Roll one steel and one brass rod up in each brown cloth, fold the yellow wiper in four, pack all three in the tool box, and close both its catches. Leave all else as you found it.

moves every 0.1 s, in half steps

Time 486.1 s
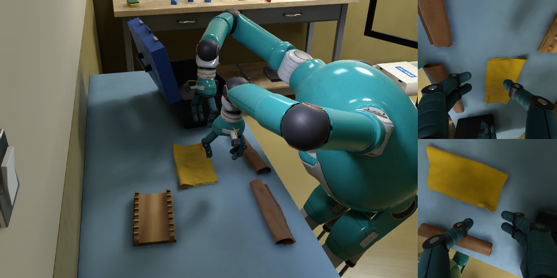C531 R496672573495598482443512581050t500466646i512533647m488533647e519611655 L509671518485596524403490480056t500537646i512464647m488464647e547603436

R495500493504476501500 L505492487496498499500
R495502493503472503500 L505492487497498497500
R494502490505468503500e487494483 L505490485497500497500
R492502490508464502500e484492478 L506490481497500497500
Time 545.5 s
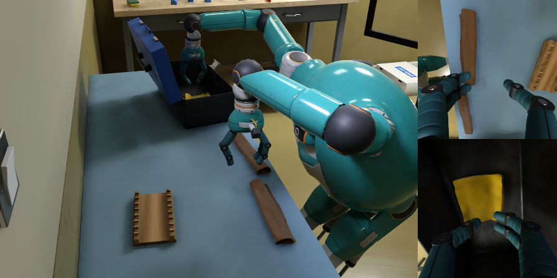C531 R484672660499600502403499477022t500480645i512519647m488519647e556617678 L522655487500600500402500479057t500538646i512463647m488464647e565599425

R495506513498482498500
R496506509498484500500
R496506507498488500500
R499504506498490500500
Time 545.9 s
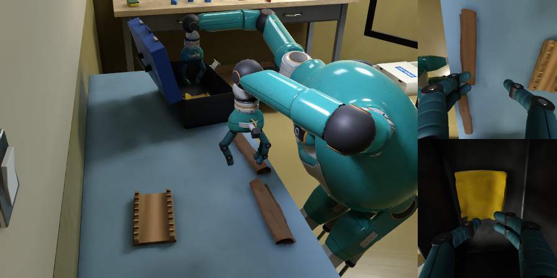C531 R483674662499600501406500467022t500480645i512519647m488519647e556617678 L522655487500600500402500479057t500538646i512463647m488464647e565599425

R497504503498492500500
R499502504500494500500
hold
R500500502
hold
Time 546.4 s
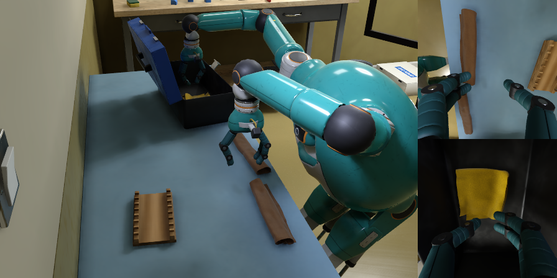C531 R482674663500600500407500463022t500480645i512519647m488519647e556617678 L522655487500600500402500479057t500538646i512463647m488464647e565599425

hold
R502504500
R502508500
R503512503e505506503
R505516503e505506503
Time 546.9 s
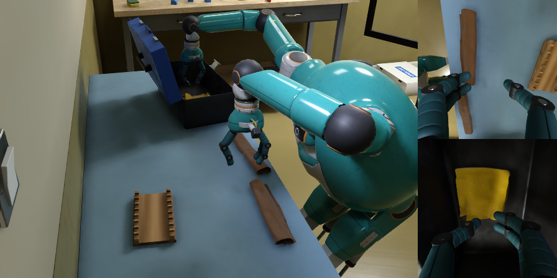C531 R483676663500600500407500463022t500480645i512519647m488519647e556618678 L522655487500600500402500479057t500538646i512463647m488464647e565599425

R508520502e507506504
R509526504
R509528504
R509528504
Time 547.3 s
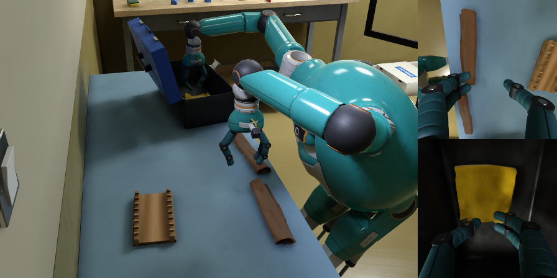C531 R485681664500600500407500463022t500480645i512519647m488519647e558618678 L522655487500600500402500479057t500538646i512463647m488464647e565599425

R507528504
R503528503
R498526500
R491522496
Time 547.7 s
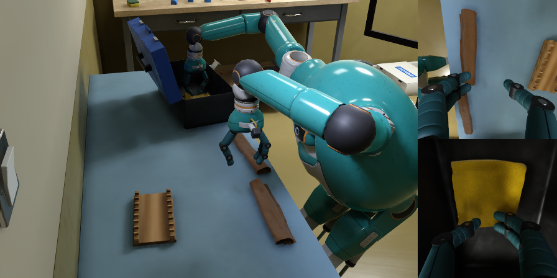C531 R485686664500600500407500463022t500480645i512519647m488519647e558618678 L522655487500600500402500479057t500538646i512463647m488464647e565599425

R485514495
R483508494
R481506492
R483506492
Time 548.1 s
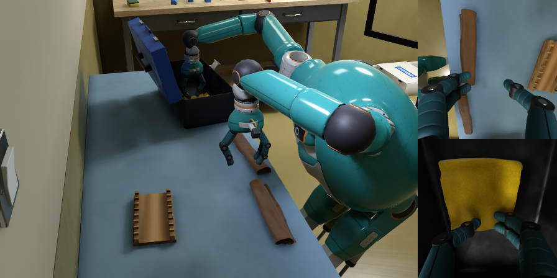C531 R482689663500600500407500463022t500480645i512519647m488519647e554618678 L522655487500600500402500479057t500538646i512463647m488464647e565599425

R487506495
R491506496
R491506496
R492506498
